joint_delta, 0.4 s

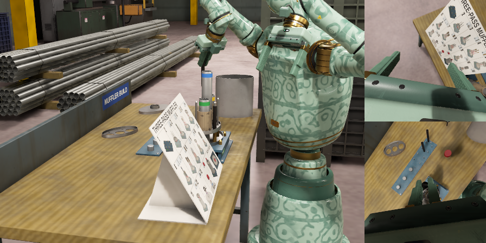R joints 143 8 -109 100 -111 131 109, 433 -93 331, 12 -52 -84, -97 -22 0, 13. L joints 103 83 -49 118 -147 137 -4, 442 448 388, 50 16 -85, 30 -95 0, 110. Torso joints 249. Base. Camera 1129 1540 602, -33 -90 -28, -94 35 -1

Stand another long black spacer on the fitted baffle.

R491406564500498459484496 L500499500500500501500500 B500500500
